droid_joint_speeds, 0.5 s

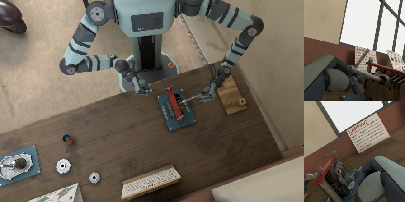R joints 49 45 58 131 -67 25 -70, 378 -12 101, 28 94 -17, 96 -29 -1, 0, tips 17 37 67, 15 40 104, 5 37 62, -8 34 55. L joints 86 63 25 104 -65 -12 -46, 454 203 104, 20 -93 -30, -91 -7 -41, 0, tips 12 -52 97, 18 -35 103, 4 -24 94, -9 -36 46. Torso joints 770. Base. Camera 834 -46 1335, -31 2 -95, 13 99 -2

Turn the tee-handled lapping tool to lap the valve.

[-0.01, -0.01, 0.00, 0.00, -0.01, 0.00, -0.01, 1.00, 0.000, 0.000, 0.000, 0.000, 0.000, 0.000, 0.000, 0.000, 0.000, 0.000, 0.000, 0.000, 0.22, 0.15, -0.12, 0.14, 0.21, 0.01, 0.13, 1.00, 0.000, 0.000, 0.000, 0.000, 0.000, 0.000, 0.000, 0.000, 0.000, 0.000, 0.000, 0.000, 0.000, 0.000, 0.000, -0.003]
